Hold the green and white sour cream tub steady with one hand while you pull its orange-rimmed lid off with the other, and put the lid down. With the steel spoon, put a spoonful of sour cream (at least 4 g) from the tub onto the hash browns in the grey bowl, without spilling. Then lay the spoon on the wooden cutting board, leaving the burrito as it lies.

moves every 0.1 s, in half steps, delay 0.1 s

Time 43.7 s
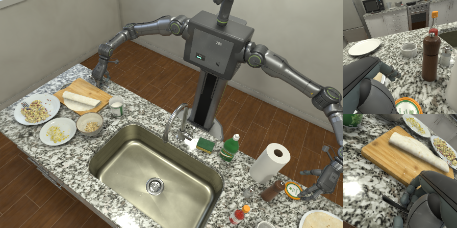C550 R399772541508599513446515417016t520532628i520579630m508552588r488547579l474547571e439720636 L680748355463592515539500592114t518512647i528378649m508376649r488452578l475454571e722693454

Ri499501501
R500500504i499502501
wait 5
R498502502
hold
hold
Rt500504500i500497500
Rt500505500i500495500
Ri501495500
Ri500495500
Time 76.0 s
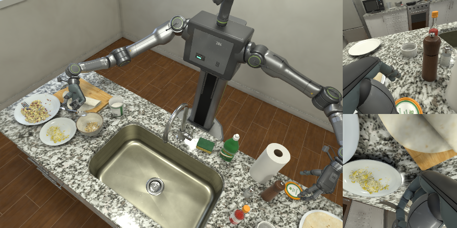C550 R369740448483502401543590495000t521547627i523560629m508553575r488551567l474549561e432722557 L680748355463592515539500592114t518512647i528378649m508376649r488452578l475454571e722693454

hold
hold
hold
hold
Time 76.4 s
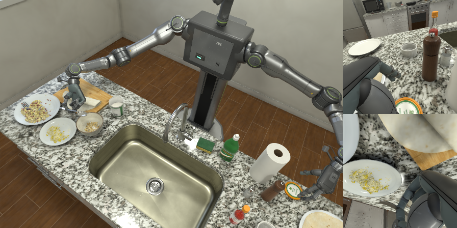C550 R369740448483502401543590495000t521547627i523560629m508553575r488551567l474549561e432722557 L680748355463592515539500592114t518512647i528378649m508376649r488452578l475454571e722693454

Rt507521491i507476477
hold
hold
hold
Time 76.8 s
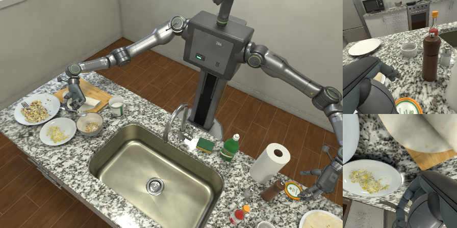C550 R369740448483502401543590495000t521547627i523560629m508553575r488551567l474549561e432722557 L680748355463592515539500592114t518512647i528378649m508376649r488452578l475454571e722693454

hold
hold
hold
hold
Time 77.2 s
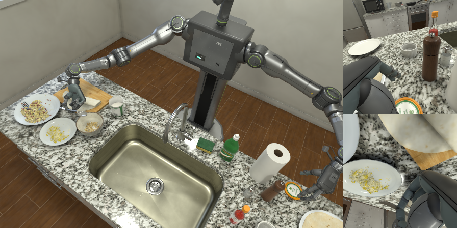C550 R369740448483502401543590495000t521547627i523560629m508553575r488551567l474549561e432722557 L680748355463592515539500592114t518512647i528378649m508376649r488452578l475454571e722693454

hold
hold
hold
hold
